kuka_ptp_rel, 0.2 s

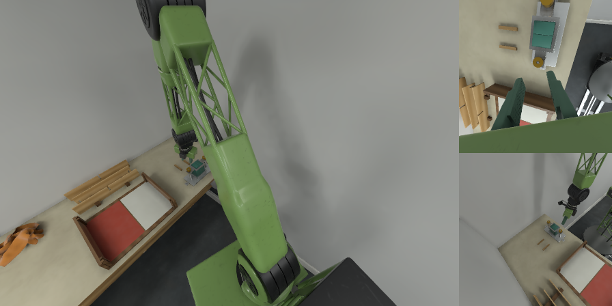R joints -4 34 133 0 -4 51, 697 49 212, 29 2 -96, -69 -68 -22, 39. Torso joints 816. Camera 12 154 882, 63 -36 -69, -50 -87 0

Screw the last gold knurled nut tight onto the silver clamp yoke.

PTP_REL {A1 -0.12, A2 -1.44, A3 2.67, A4 0.72, A5 -5.76, A6 -0.71}
